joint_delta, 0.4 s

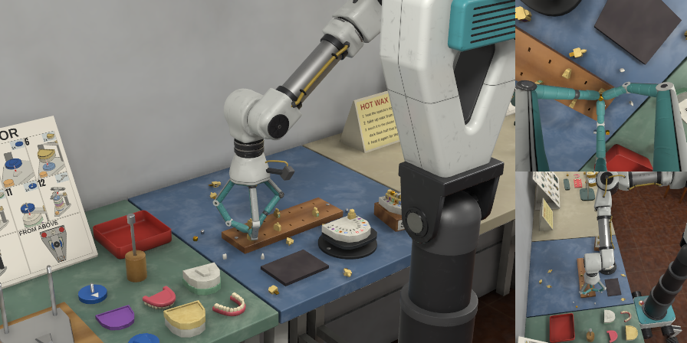R joints 83 12 -127 95 78 -54 -4, 499 21 11, 0 0 -100, -7 100 0, 6, tips 0 -10 167, 8 5 167, -9 4 167. Torso joints 515. Base. Camera -753 878 869, 74 -52 -42, -58 -82 -1

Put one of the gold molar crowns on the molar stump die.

R503502501506500498503494t500502499i497498499m503498498 B500500500
